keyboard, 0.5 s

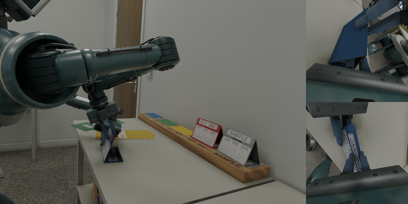R -146 258 784, 34 94 11, 89 -35 27, 18. L -176 309 823, 7 50 -86, -90 -35 -28, 13. Base. Camera 340, 1 15 99, 100 -7 0

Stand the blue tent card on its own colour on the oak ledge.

R> d1 r2 w1 x2 L> a7 r30 w49 l1
